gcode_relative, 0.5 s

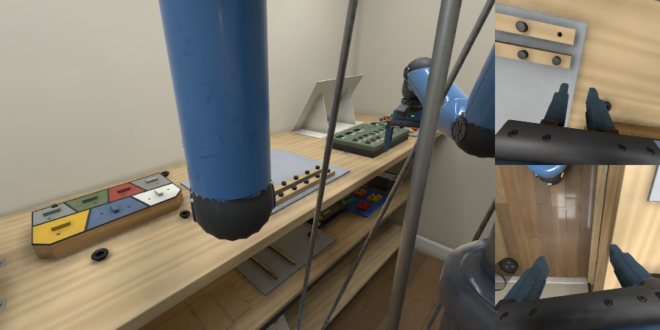R 456 -353 88, 0 0 -100, 74 67 0, 94. L 382 231 76, 0 2 -100, -50 87 1, 30. Base. Camera -189 230 364, 92 -13 -38, -16 -98 -6

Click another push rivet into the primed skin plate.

T2 G91 G1 X-9.2 Y-45.7 Z-13.0
